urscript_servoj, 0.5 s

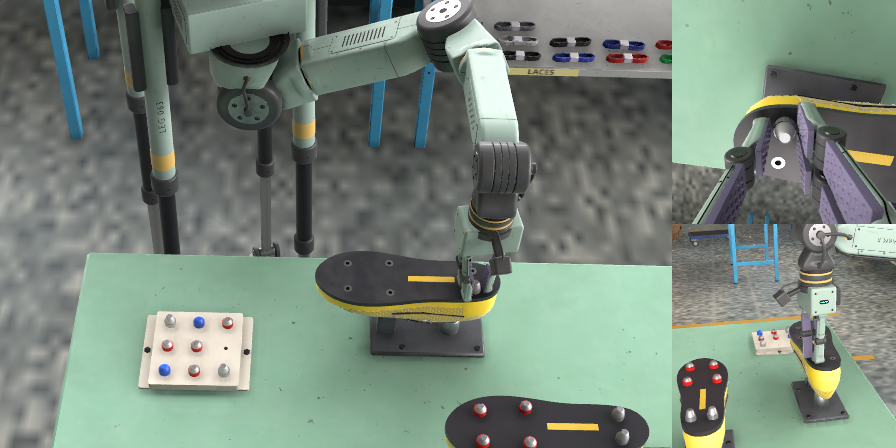R joints -69 116 83 86 65 99 -9, 716 199 155, 0 0 -100, -19 -98 0, 21. Torso joints 555. Base. Camera 1589 -390 1460, -61 25 -76, 34 94 4
servoj([-1.2080, 2.0171, 1.4432, 1.4932, 1.1280, 1.7222, -0.1529])
rq_move(210)
set_torso([0.555])
set_base([0.000, 0.000, 0.0000])

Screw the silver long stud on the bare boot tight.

servoj([-1.1985, 1.9646, 1.3882, 1.4934, 1.1830, 1.7729, 0.1636])
rq_move(238)
